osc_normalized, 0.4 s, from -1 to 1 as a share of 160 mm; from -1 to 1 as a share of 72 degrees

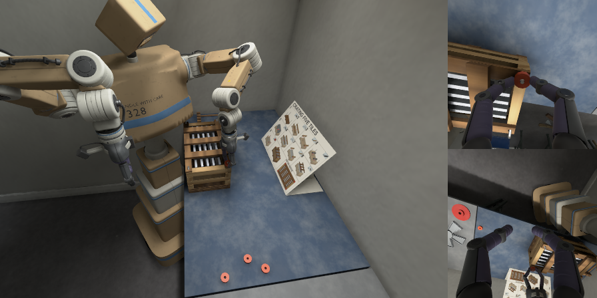R 389 -204 348, 0 0 -100, -97 23 0, 33, tips 0 -25 146, 0 24 146. L 399 170 172, 0 0 -100, 96 -27 0, 21, tips 0 19 145, 0 -18 146. Base. Camera 862 -246 821, -56 48 -68, 63 77 2

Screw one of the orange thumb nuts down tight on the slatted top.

[0.000, 0.000, 0.000, 0.000, 0.000, 0.000, 0.48, 0.000, 0.000, 0.000, 0.000, 0.000, 0.000, 0.002, 0.003, -0.003, -0.002, 0.003, -0.031, 0.87, 0.000, 0.160, 0.073, 0.000, -0.224, 0.131, 0.000, 0.000, 0.000]
